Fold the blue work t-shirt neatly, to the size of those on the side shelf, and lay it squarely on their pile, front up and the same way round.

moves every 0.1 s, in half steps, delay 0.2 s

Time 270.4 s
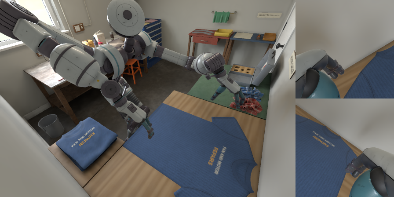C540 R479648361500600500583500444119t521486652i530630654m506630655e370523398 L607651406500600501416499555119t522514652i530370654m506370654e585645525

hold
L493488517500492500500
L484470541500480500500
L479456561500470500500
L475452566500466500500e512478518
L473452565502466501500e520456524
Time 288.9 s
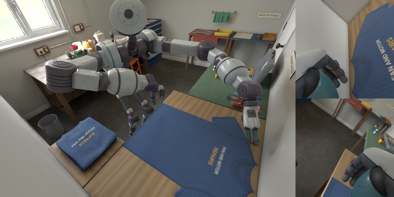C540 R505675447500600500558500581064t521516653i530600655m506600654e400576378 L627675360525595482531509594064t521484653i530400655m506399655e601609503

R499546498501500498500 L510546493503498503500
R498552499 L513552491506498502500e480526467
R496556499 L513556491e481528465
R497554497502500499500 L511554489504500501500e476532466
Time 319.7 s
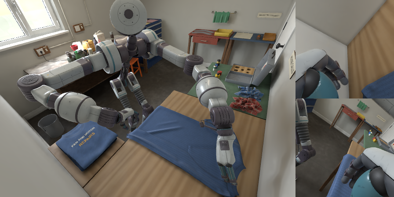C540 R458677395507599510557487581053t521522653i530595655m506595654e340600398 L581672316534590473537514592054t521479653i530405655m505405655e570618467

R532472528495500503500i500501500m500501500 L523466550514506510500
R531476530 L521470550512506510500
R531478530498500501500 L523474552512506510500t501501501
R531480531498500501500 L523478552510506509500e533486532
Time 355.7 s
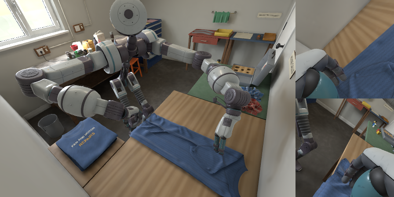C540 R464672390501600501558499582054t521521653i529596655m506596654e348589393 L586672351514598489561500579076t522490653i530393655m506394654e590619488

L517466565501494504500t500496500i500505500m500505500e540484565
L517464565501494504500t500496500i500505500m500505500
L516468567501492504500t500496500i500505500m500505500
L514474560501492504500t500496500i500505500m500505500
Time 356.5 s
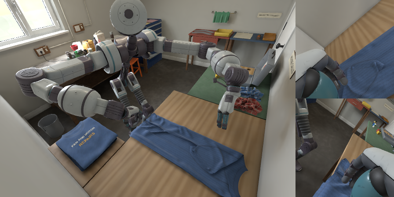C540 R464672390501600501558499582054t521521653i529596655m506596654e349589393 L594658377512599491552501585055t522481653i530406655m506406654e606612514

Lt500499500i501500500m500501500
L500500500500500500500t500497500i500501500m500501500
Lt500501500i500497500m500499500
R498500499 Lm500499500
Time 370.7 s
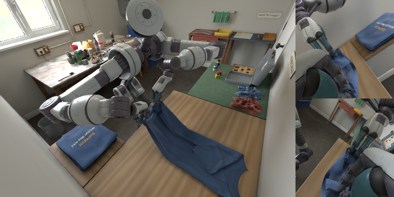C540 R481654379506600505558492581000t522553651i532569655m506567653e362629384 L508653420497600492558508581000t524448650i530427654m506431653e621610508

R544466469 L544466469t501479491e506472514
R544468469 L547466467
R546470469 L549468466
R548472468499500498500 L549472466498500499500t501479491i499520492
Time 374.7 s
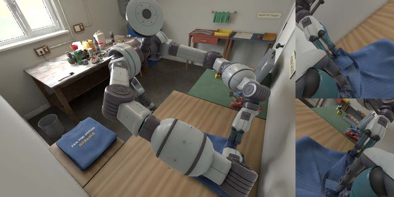C540 R573669313512599502558491581000t523553652i534568655m506566653e465592348 L602668352502599489559508580000t524447651i531427655m506436652e611622489

R515552490 L515552492498500499500e490526491
R513554491 L511554491e488526490
R510550493 L508550492
R505548495 L505546495499500498500
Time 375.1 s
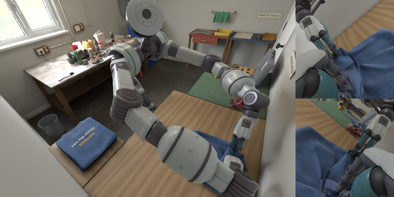C540 R576679311512599501558492581000t523553652i534568655m506566653e472598349 L606679350503599488559508581000t524447651i531427655m506436652e608628487

R502540499499500498500 L505540497
R502532501 L502532499
R500526500 L500526500
R501520498 L500520500
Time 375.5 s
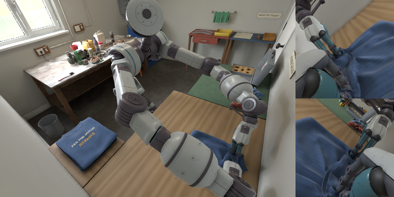C540 R577689310513599501558492581000t523553652i534568655m506566653e475604350 L607688349504599487559508580000t524447651i531427655m506436652e606633485

R501512498 L500512500
hold
L500500500
hold
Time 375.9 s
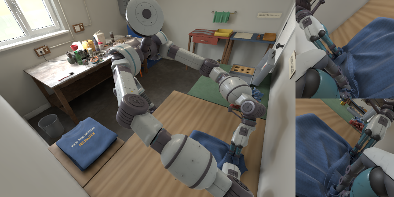C540 R577692309513599501558492581000t523553652i534568655m506566653e476606350 L607692349504599487559508580000t524447651i531427655m506436652e605635485

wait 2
R500494500 L500494500
R499486502 L499488502
R498476501 L498478501
R495470503 L497470503
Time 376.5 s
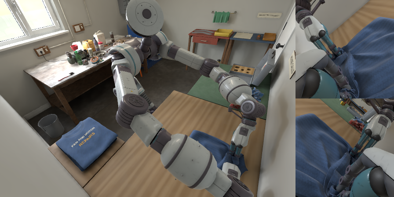C540 R577691310513599501558492581000t523553652i534568655m506566653e476606350 L607691349504599487559508580000t524447651i531427655m506436652e605635485

R495462503 L495460503e511476505
R492456506 L492456506e513474506
R490450507 L490450507e514472510
R487442509 L487444511e515472513
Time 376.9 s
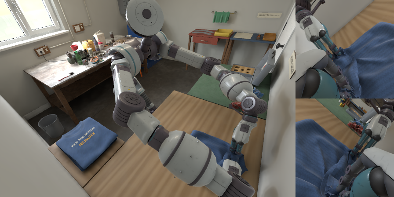C540 R577685310513599500558492581000t523553652i534568655m506566653e473603349 L606684349504599487559508580000t524447651i531427655m506436652e607632486

R482442512 L482442514e517468515
R479440515 L479442515
R475442516 L477442516
R474442518 L472444517
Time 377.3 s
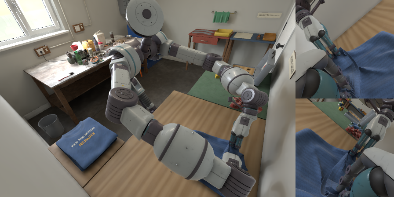C540 R574674312513599500558492581000t523553652i534568655m506566653e467596348 L603673351504599487559508581000t524447651i531427655m506436652e610626489

R472446519 L474446520
R471448521 L471448521
R469450520 L469452522
R467452520 L469452522e514470518
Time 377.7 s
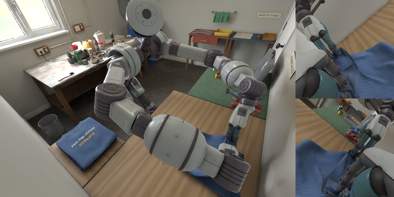C540 R568662316513599500558492581000t523553652i534568655m506566653e458589348 L598662355504599487559508581000t524447651i531427655m506436652e613620493

R464454523 L466454524e512470516
R464456525 L464454525e512472518
R461454527 L461454527e511476520
R459458526 L461458528e510478517
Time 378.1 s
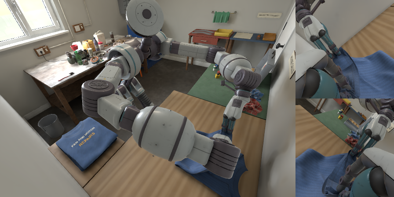C540 R561652321514599500558492581000t523553652i534568655m506566653e447585348 L591652360504599487559508581000t524447651i531427655m506436652e616615497

R457458527 L458462530e509478519
R456462529 L456462529e509476519
R456468531 L456468531501502502500e508482517
R456472531 L454472531e506482514
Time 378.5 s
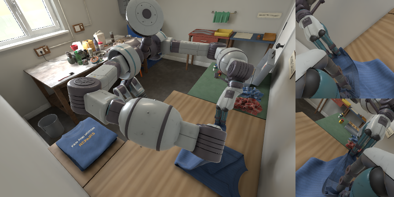C540 R553643327514599500558492581000t523553652i534568655m506566653e436581349 L583643366505599487559508581000t524447651i531427655m506436652e619610501

R454474531 L455474533
R452476532 L453476535
R451476534 L450478536
R450478536 L449480535
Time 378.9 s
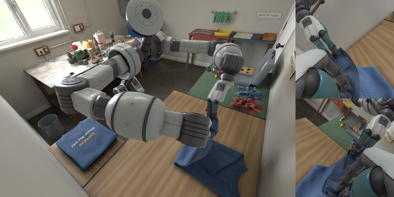C540 R544638334514599500558492581000t523553652i534568655m506566653e424581351 L573637373504599487559508580000t524447651i531427655m506436652e620606505

R449484535 L449484533e506480516
R449490533 L449488533
R449502533 L449500535
R456514531 L456514531
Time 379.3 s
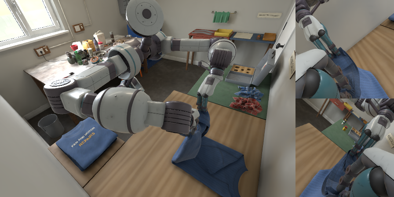C540 R534634341514599500558492581000t523553652i534568655m506566653e412584354 L563633380504599487559508580000t524447651i531427655m506436652e622603509

R487520509 L487522511
R521522485 L523522486
R546524469 L546524469
R551528465 L554528463e496514486
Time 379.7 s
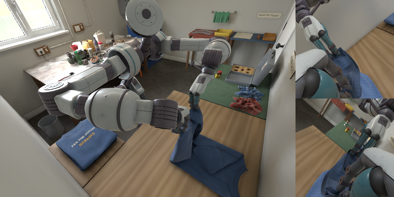C540 R527636346514599500558492581000t523553652i534568655m506566653e403588356 L557636385504599487559508580000t524447651i531427655m506436652e623603511

R551528467 L550528464
R544528469 L544528469
R544530471 L542530470
R544534469 L544534471
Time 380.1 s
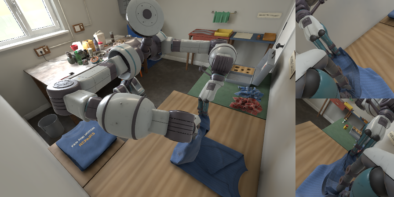C540 R538642339513599501557491581000t523553652i534568655m506566653e414585353 L567642377503599488559508580000t524447651i531427655m506436652e622607508

R544538471 L544536471
R541540472 L542540470e494516490
R539540473 L537540473e492516483
R536540475 L534540474e492518483
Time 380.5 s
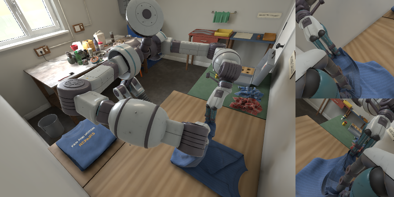C540 R546649332513599501558491581000t523553652i534568655m506566653e425583350 L576649371503599488559508580000t524447651i531427655m506436652e621612505

R534544476 L536546477
R534548476 L536548475
R536550477 L534548476
R533550478 L531550478
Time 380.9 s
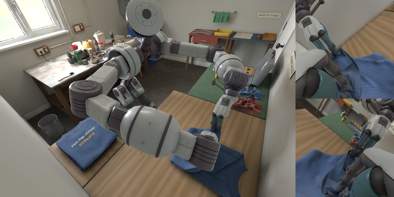C540 R554658327513599501558491581000t523553652i534568655m506566653e436585349 L583658366503599488559508580000t524447651i531427655m506436652e619616502

R529550479 L531552480
R528550481 L528550481
R528554481 L526552480e489522487
R528554483 L526554480
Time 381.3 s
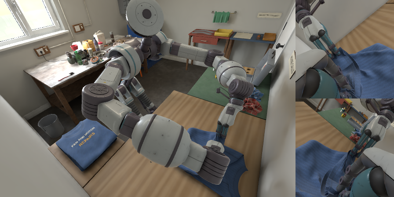C540 R560668322513599501558491581000t523553652i534568655m506566653e446589347 L590668361503599488559508580000t524447651i531427655m506436652e616623499

R525556484 L526556482
R521556485 L521556485
R516554488 L515550490
R510546493 L510548493
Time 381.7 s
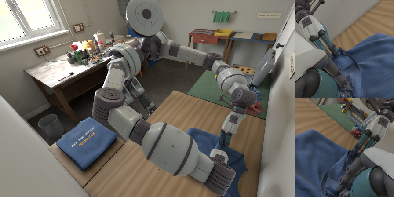C540 R565680318513599501558492581000t523553652i534568655m506566653e455594347 L595679357503599488559508580000t524447651i531427655m506436652e614628495

R507538496 L507538496e494512498
R505532497 L503532497e495510496
R502526499 L502524499
R501520498 L501520498
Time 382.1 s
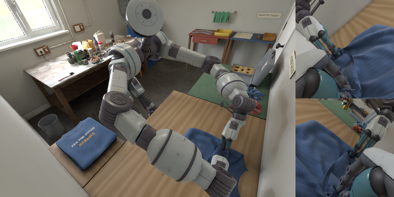C540 R568689317513599501558492581000t523553652i534568655m506566653e460600347 L597689356503599488559508580000t524447651i531427655m506436652e611634494

L501508498
L500502500
hold
hold
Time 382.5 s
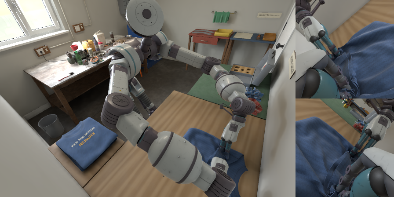C540 R568692316513599501558492581000t523553652i534568655m506566653e462602347 L597692355503599488559508580000t524447651i531427655m506436652e611635493

R500502500
R501504498t502523490i495482492m500494497 L504504499t500479491i499520492m500504498
R502506492t500509496i496492496m500501499 L508506500t499493497i499511496m500497500
R502506486t499497501i497500499m500504501 L513506504t497505501i499503499m500493502
R502506484t500488502i499506500m500509502 L517506505t497514502i499496499m500488502
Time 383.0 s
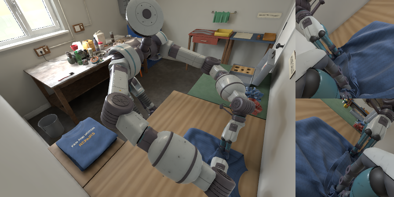C540 R568692316513599500558492581000t523553652i533568655m506565653e462602347 L598692356503599488559508580000t524447651i531427655m506436652e611635493

R503504482t500491502i499502499m500504501 L520506503t497511502i499499499m500492502
R505502481t500489501i499505500m500505501 L520504503t498512502i499495500m500493501
R505498481t500496500i500502500m500501500 L518498501t500504501i500498501m500498501
R507494483t500493500i500505500m500504500 L519492499t500504500i500495500m500495500
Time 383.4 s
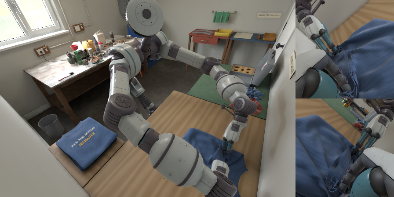C540 R568693313513599501558492581008t521545653i530572655m506573655e464604347 L601693356503599488559508580011t522457653i530426654m506426654e611636494

R508482486t500496500i500502500m500502500 L516480496t501501500i501497500m500498500
R510466488t500493500i500505500m500505500 L511466497t500504500i500494500m500495500
R504448493t500493500i500507500m500507500 L506450500t500507500i500493500m500493500e508468500
R498436501t500492500i500510500m500510500 L499436502t500510500i500491500m500490500
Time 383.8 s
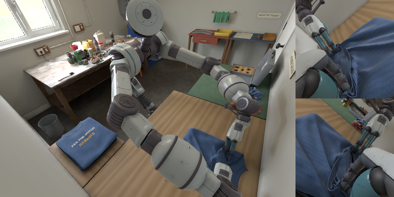C540 R569692310513599501558492581018t521538653i530576654m506576655e468604348 L604691356503599487559508580021t521463653i530421654m506421655e611636493

R493442504500502500500t500501500i500502500m500502500 L495442505501496498500t500501500i500500501m500499500
R492466506499506502500t500499500i500502500m500502500 L490466506500492500500t500501500i500499500m500499500
R493486504501512502500t500499500i500502500m500502500 L494486507501488502500t500501500i500499500m500499500
R495492503501518502500t500494500i500506500m500507500 L492492506503484503500t500506500i500494500m500494500
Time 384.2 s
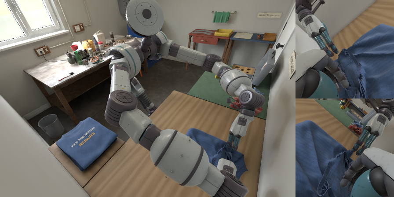C540 R570680309513599500558492581033t521531653i530585654m506585655e465599348 L605680356504599488559508581037t521470653i530413655m506413655e612629494

R492486506503522505500t500498500i500502500m500502500 L490486507505478504500t500502500i500499500m500499500
R487482511503528505500t500496500i500504500m500504500 L482480512505472504500t500503500i500497500m500497500
R483478510503532505500i500502500m500502500 L482478514505470504500m500499500e516464523
R483478510500532506500t500497500i500503500m500503500 L481480515505470504500e515462519
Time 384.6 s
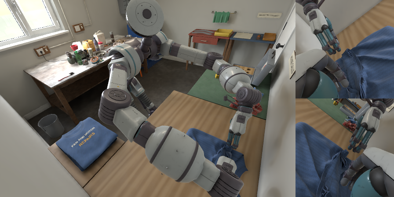C540 R568678310511599500567493574040t521528653i530588654m506589655e460595347 L603677358504599490549507587042t521473653i530411655m506411655e615627497

R485480510500532506500t500499500i500499500m500500499 L482480512505468505500t500499500i500501500m500501500e512464516
R487482511503532505500i500499500m500499500 L482484512507468506500t500499500
R487484511503530505500t500501500i500501500m500499500 L485482510505468504500t500498500
R487484511503530505500t501506500i500498500m500499500e469464506 L482486512505470504500t501495499i500503499m500502499
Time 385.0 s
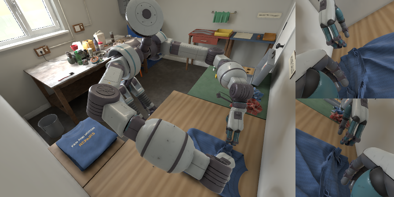C540 R565674312506600499583496556044t521526653i530590654m506591654e450589347 L599673361503600495528504596044t521474653i530410655m506410655e618619501

R487484511501532504500t500501500i500499500m500499500e469460508 L483484510505468504500t500498500i500502500m500502500
R487484511501532504500t500502500e467468507 L483488510505468504500t500497500i500502500m500501500
R486488513501532504500t501509498i500494499m500496499e469468508 L481488507503468503500t501491498i500506499m500503499
R486490513501532502500t500501500i500499500m500499500e468466510 L481492507502468501500t500498500i500502500m500503500
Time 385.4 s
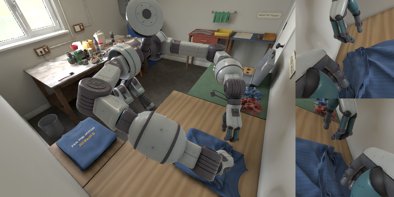C540 R562670315502600500593498536039t522529653i530589654m506589654e443582349 L596670363500600499505501600037t522470653i530413654m506412654e619614502

R486492513502532501500t500502500i500497500m500496500e476458512 L481494507502468501500m499500500
R486494513500532500500t499500500m500499500e478460512 L481496507502468501500t500494499i500504499m500502500
R488492513499532502500t500510498i500493499m500497499e486454515 L482492505500468500500t500501500i500501500m500501500
R487498517499532502500t500500501i500499500m500498500e493446519 L480498505501468498500t500499500i500503500m500504500
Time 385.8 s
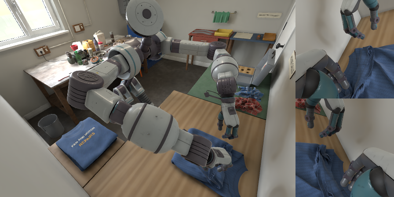C540 R559669317500600501599500513034t522532653i530586654m506587654e437575351 L592668365499600501481499598031t522467653i530415654m506414654e619610502

R487498517500532500500t500501501i500497501m500496501e504436522 L480500505501468498500t499500501i500502501m500504500
R487498517498532499500i500498501 L482502503501468498500m500504500
R487498515498532499500t500503500i500496500m500495500 L482500503501468498500t500497500i500503500m500504500
R487500517500532500500t500505499i500496499m500498499 L482500503501468498500t501494499i500504499m500502500e488490476
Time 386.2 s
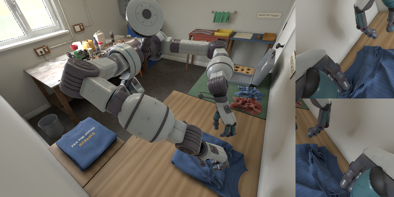C540 R556668321500600501599501490028t521535653i530582654m506583654e435564354 L588667366499600500459499591026t522465653i530419654m506418654e618608499

R487502515500530500500t501513497i500492498m500496499 L482502503501470498500t500499500i500501500e487488473
R490500512499526502500t500501500i500498500m500497500 L485502502500474500500t500501500
R491502510499520502500t500499500m500499500 L487502501500480500500t500495498i500504499m500502499
R494502507499516502500t500505499i500496499m500497499 L492500500502486499500t500501500i500501500m500501500
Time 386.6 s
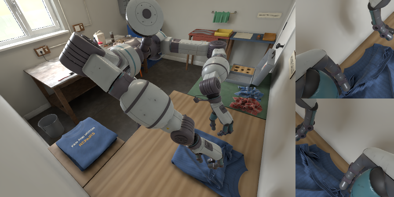C540 R554667324501600501595499468016t522541652i530576654m506579654e444545363 L585667367500600500439500579018t522460653i530422654m506421654e616606495

R495502503498510501500t500497501i500501500m500501500 L496500499502490499500t500500501m500500501
Rt500504499i500497499m500498500 L498500499t501491498i500505498m500502499
Rt499495501i500503501m500501501 Lt502478493i500514495m500507497
R500500500t500502500i500499500 Lt500502500i500498500m500500501
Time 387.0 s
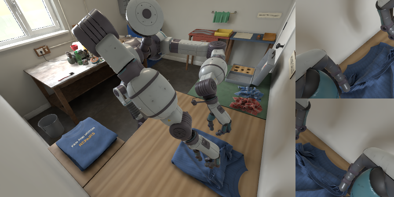C540 R553668325500600500590500456010t522544652i530573653m506576654e456534371 L583667367500600500431500572018t522461653i530423654m506422654e614606492

Rt501507498i500496499m500498499 Lt500501501i500499501m500500501
Rt501512497i500493498m500496498 Lt499512504i500493503m500498502
Rt499495501i500503501m500500501 Lt499503501i500498501m500501500
R500498500t499491503m500502501 Lt499506501i500497501m500500501
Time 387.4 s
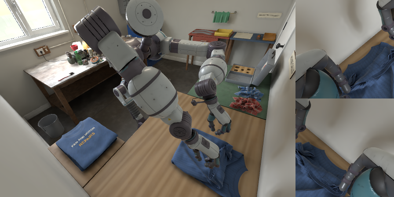C540 R552668325500600500590500456010t522545652i530573653m506576654e457533372 L583667367500600500430500572008t522454651i530427653m506424654e614606492

R497498497
R491496495 Lm500499500
R486494492502502501500
R482490491
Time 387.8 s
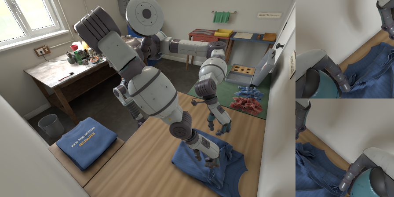C540 R552667325500600500590500456015t521541653i530576654m506576654e457533372 L583667367500600500430500572015t521459653i530424654m506424655e614606492

R479490488
R473488484500502500500
R469486483e454508493
R466486482499502502500e446510493
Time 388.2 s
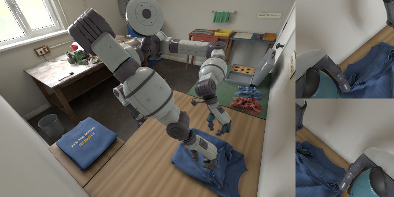C540 R549666323500600500590500456016t521540653i530576654m506576654e451534370 L583667367500600500430500572016t521460653i530424654m506423655e614606492

R462486481501504502500
R458486480
R455486481502504501500e431518493
R452488480e426526492
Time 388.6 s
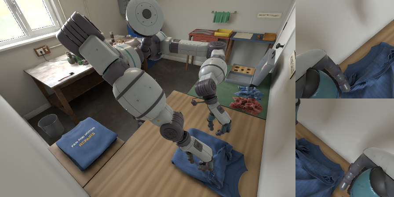C540 R542663320499600501589501454016t521540653i530576654m506576654e441535369 L583667367500600500430500572016t521460653i530424654m506423655e614606492

R452488480e426530492
R451492482501504502500e423534493
R450494484e423540493
R449498483501504502500e423546493
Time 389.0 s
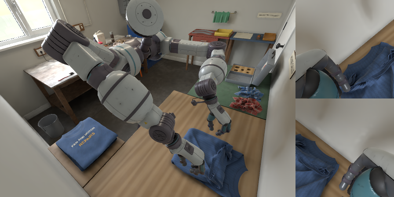C540 R532660316499600501588501452016t521540653i530576654m506576654e426540368 L583667367500600500430500572016t521460653i530424654m506423655e614606492

R450500484e424550495
R454504487502502501500e427558494
R457506490502504501500e429564495
R459508491e433568496
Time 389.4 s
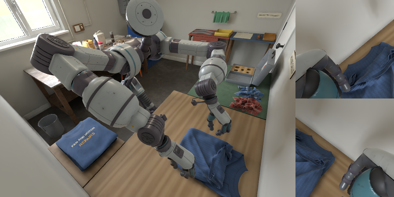C540 R521660313498600502587503450016t521540653i530576654m506577654e409549367 L583667367500600500430500572016t521460653i530424654m506423655e614606492

R462512494501502502500e439576495 L500502500
R469516493502502501500e443580496
R474518495502502501500e452586495
R482520499e458590494
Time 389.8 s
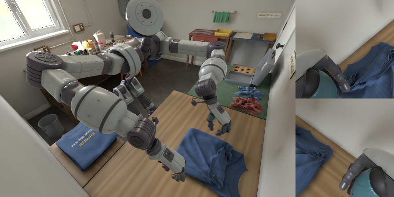C540 R513661311498600504586504448016t521540653i530576654m506577654e395564366 L583668367500600500430500572016t521460653i530424654m506423655e614606492

R487520501501502502500e464596494
R493520502e473598494
R499520504e483596495
R507522506500500500500e487598496
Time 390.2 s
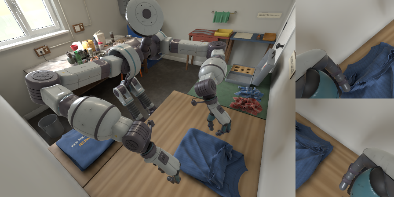C540 R509665311498600505585505447016t521540653i530576654m506577654e385583366 L583667367500600500430500572016t521460653i530424654m506423655e614606492

R512522508e497598495
R519516507e505596495 Le500494500
R523520513e512600495
R532510511498500499500
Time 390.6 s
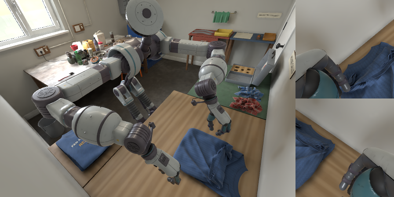C540 R510669312498600505585504447016t521540653i530576654m506577654e383602365 L583667367500600500430500572016t521460653i530424654m506423655e614605492

R534512514
R537508515e535586495
R541504516498500499500e541582495
R543502516e545578496
